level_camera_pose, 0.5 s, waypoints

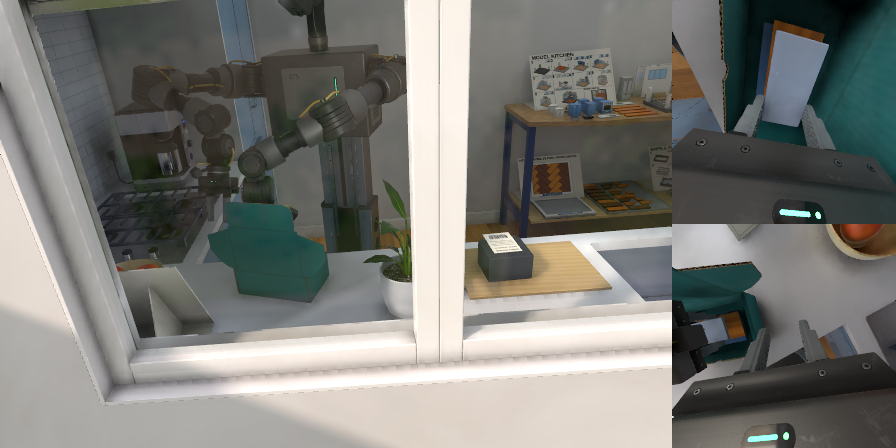R -401 581 1315, -12 94 -32, -94 0 34, 40. L -252 683 1239, 0 100 0, -33 0 -95, 51. Base. Camera 779, -4 43 90, 100 9 0
R400645579488594468406500534040 L437671560500600500467500405051 B500500500

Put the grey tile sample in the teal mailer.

L437684559500600500467500405042
